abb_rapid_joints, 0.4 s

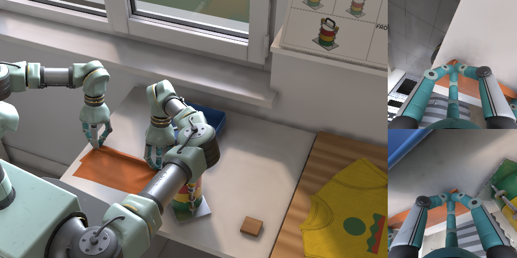R joints 88 7 -102 66 -108 105 -11, 517 -19 25, -26 -3 -96, -79 -57 23, 1, tips 0 -11 146, 5 2 147, -9 2 147. L joints 87 35 -99 84 -113 106 -11, 499 211 25, -26 -2 -96, 87 -43 -23, 0, tips 0 13 145, 2 -1 146, -9 -2 146. Torso joints 265. Base. Camera -309 -677 1205, 60 38 -70, 50 -86 -4
T_ROB_R: MoveAbsJ [88.2,6.8,-102.2,65.6,-107.9,105.4,-11.2], vmax, fine, tool0;
T_ROB_R: g_MoveTo 1.3;
T_ROB_R: Set_thumb [0.0,-11.1,146.4];
T_ROB_R: Set_index [4.8,2.5,147.0];
T_ROB_R: Set_middle [-9.3,1.7,146.6];
T_ROB_L: MoveAbsJ [87.2,35.1,-99.3,84.2,-112.9,106.4,-11.3], vmax, fine, tool0;
T_ROB_L: g_MoveTo 0.0;
T_ROB_L: Set_thumb [0.0,12.6,145.1];
T_ROB_L: Set_index [2.0,-0.8,145.8];
T_ROB_L: Set_middle [-8.5,-1.7,145.9];
Set_torso [265.5];
Set_base [0.0,0.0,0.0];

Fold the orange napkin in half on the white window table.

T_ROB_R: MoveAbsJ [88.0,6.3,-102.5,64.5,-108.0,105.4,-11.7], vmax, fine, tool0;
T_ROB_R: g_MoveTo 22.7;
T_ROB_R: Set_thumb [0.0,10.3,132.9];
T_ROB_R: Set_index [-22.8,-12.8,123.5];
T_ROB_R: Set_middle [19.4,-10.7,125.2];
T_ROB_L: MoveAbsJ [87.0,34.7,-99.5,83.0,-112.8,106.3,-12.1], vmax, fine, tool0;
T_ROB_L: g_MoveTo 19.1;
T_ROB_L: Set_thumb [0.0,-6.0,134.2];
T_ROB_L: Set_index [-22.0,13.2,123.8];
T_ROB_L: Set_middle [18.5,10.7,125.5];
